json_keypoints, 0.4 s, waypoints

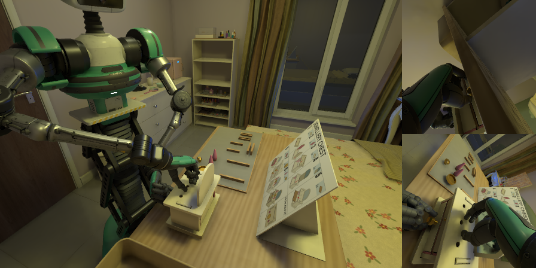R 495 -45 126, 33 9 -94, -4 100 8, 24, tips 14 28 124, 23 67 125, 6 67 125, -10 40 66, -21 39 60. L 436 -53 35, 96 27 -4, -27 96 0, 3, tips 4 -34 124, 26 -61 126, 6 -44 69, -10 -42 62, -21 -40 56. Base. Camera 840 -406 575, -55 69 -46, 78 62 -1
{"right": {"points": [455.0, -55.9, 239.1, 495.6, -66.8, 124.6, 493.6, -23.1, 128.1], "thumb": [14.5, 27.6, 124.2], "index": [23.3, 66.5, 125.4], "middle": [6.2, 66.6, 125.2], "ring": [-9.6, 40.5, 65.9], "little": [-21.4, 39.3, 59.7]}, "left": {"points": [320.7, -85.6, 40.5, 433.0, -42.0, 35.5, 439.2, -64.4, 35.4], "thumb": [3.7, -34.4, 124.4], "index": [26.1, -60.9, 126.0], "middle": [6.3, -44.5, 69.1], "ring": [-9.7, -41.8, 62.1], "little": [-21.4, -40.2, 55.9]}, "base": [0.0, 0.0, 0.000]}

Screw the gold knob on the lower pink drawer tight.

{"right": {"points": [455.7, -57.6, 231.4, 495.1, -69.4, 116.2, 492.9, -22.2, 120.3], "thumb": [18.8, 23.8, 125.3], "index": [23.2, 66.4, 125.4], "middle": [6.2, 66.8, 125.2], "ring": [-9.6, 40.5, 66.0], "little": [-21.2, 39.5, 59.5]}, "left": {"points": [321.5, -85.9, 39.8, 433.6, -41.5, 34.6, 440.4, -65.7, 34.5], "thumb": [-0.7, -32.3, 124.5], "index": [30.7, -62.1, 125.6], "middle": [6.2, -44.6, 68.5], "ring": [-9.7, -41.8, 62.3], "little": [-20.7, -40.3, 55.0]}}
